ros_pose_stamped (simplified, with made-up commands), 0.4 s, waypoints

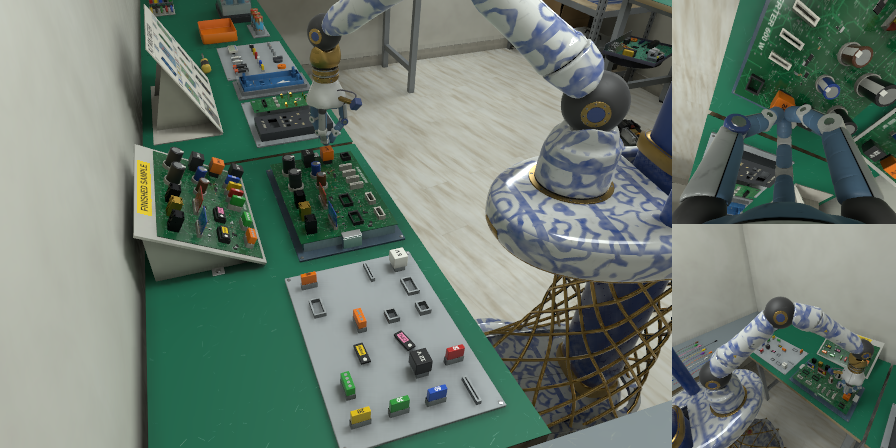R 513 -304 94, 1 0 -100, 98 18 1, 1, tips 0 -8 146, 8 4 146, -7 4 146. Base. Camera 632 792 697, -10 -78 -62, -99 14 -2
pose: {position: {x: 0.5130, y: -0.3043, z: 0.0944}, orientation: {x: 0.641, y: 0.767, z: 0.003, w: 0.003}}
gripper: {position: 0.0013}
thumb: {thumb_x: 0.0000, thumb_y: -0.0085, thumb_z: 0.1463}
index: {index_x: 0.0084, index_y: 0.0045, index_z: 0.1457}
middle: {middle_x: -0.0067, middle_y: 0.0042, middle_z: 0.1463}
base: {forward: 0.0000, left: 0.0000, turn_left: 0.000}

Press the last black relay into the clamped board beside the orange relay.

pose: {position: {x: 0.4978, y: -0.1559, z: 0.1092}, orientation: {x: 0.641, y: 0.768, z: 0.003, w: 0.002}}
gripper: {position: 0.0439}
thumb: {thumb_x: 0.0000, thumb_y: -0.0305, thumb_z: 0.1463}
index: {index_x: 0.0264, index_y: 0.0155, index_z: 0.1467}
middle: {middle_x: -0.0257, middle_y: 0.0152, middle_z: 0.1463}
